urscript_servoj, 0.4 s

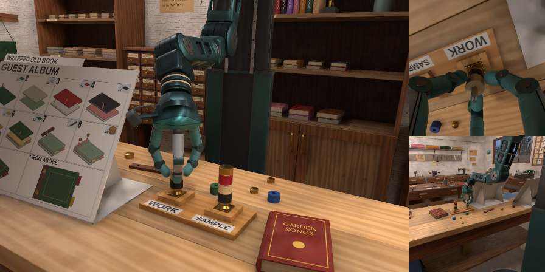R joints 7 14 78 24 -57 142, 523 -13 70, 2 1 -100, -91 -41 -2, 28, tips 0 -24 152, 18 10 152, -20 12 152. Torso joints 839. Base. Camera 1108 205 320, -93 -26 -27, -27 96 3
servoj([0.1151, 0.2377, 1.3537, 0.4110, -0.9904, 2.4854])
rq_move(206)
set_thumb([0.000, -0.024, 0.152])
set_index([0.018, 0.010, 0.152])
set_middle([-0.020, 0.012, 0.152])
set_torso([0.839])
set_base([0.000, 0.000, 0.0000])

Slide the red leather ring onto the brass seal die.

servoj([0.1151, 0.2385, 1.3535, 0.4109, -0.9898, 2.4852])
rq_move(163)
set_thumb([0.000, -0.035, 0.152])
set_index([0.031, 0.017, 0.152])
set_middle([-0.030, 0.018, 0.152])
